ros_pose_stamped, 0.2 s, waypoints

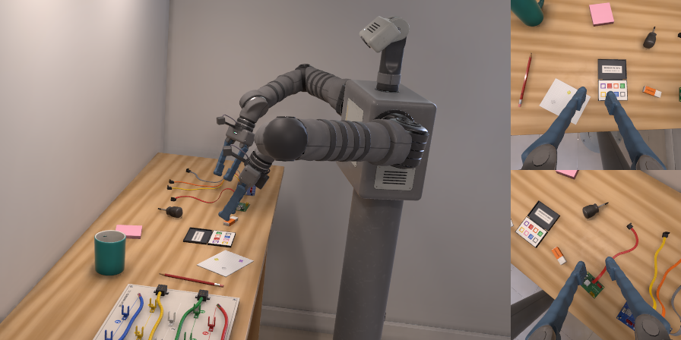R 441 -283 119, 35 23 -91, 54 -84 0, 40. L 444 53 121, 41 -16 -90, -35 -94 0, 40. Camera 588 1761 798, -12 -95 -31, -99 10 8
right_pose: {position: {x: 0.4407, y: -0.2829, z: 0.1191}, orientation: {x: -0.936, y: -0.278, z: -0.207, w: 0.061}}
right_gripper: {position: 0.0405}
left_pose: {position: {x: 0.4439, y: 0.0526, z: 0.1208}, orientation: {x: 0.958, y: -0.174, z: 0.224, w: 0.042}}
left_gripper: {position: 0.0396}

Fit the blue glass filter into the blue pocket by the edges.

right_pose: {position: {x: 0.4407, y: -0.2827, z: 0.1191}, orientation: {x: -0.935, y: -0.281, z: -0.208, w: 0.060}}
left_pose: {position: {x: 0.4437, y: 0.0922, z: 0.1398}, orientation: {x: 0.953, y: -0.203, z: 0.218, w: 0.049}}
